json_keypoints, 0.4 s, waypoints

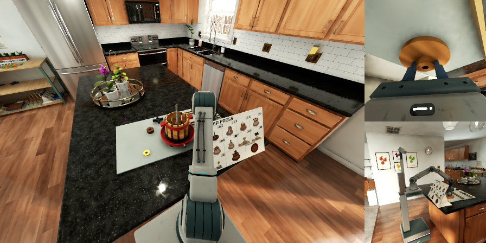R 473 -466 41, -37 -33 -87, 66 -75 0, 45. Base. Head -31 41. Camera -4 106 718, 65 -39 -66, -51 -86 0
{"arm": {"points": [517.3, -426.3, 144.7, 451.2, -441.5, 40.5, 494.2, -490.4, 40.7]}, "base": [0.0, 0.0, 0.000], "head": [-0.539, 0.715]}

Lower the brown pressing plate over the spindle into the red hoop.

{"arm": {"points": [518.0, -425.9, 157.7, 455.3, -444.6, 53.4, 491.7, -485.9, 53.5]}}
